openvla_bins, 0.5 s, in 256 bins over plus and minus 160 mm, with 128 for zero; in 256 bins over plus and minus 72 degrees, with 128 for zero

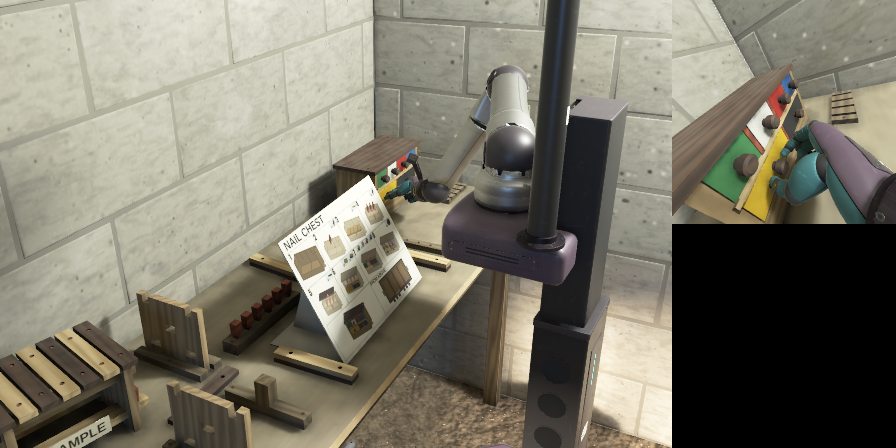R 170 -92 2170, -73 29 62, 49 -39 77, 20, tips 15 22 124, 15 69 125, 6 44 65, -10 42 57, -22 41 53. Base. Camera 930, -3 -90 -43

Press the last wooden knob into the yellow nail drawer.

149 129 114 127 129 127 77 128 123 128 128 132 128 128 128 133 128 127 132 128 127 131 128 128 128
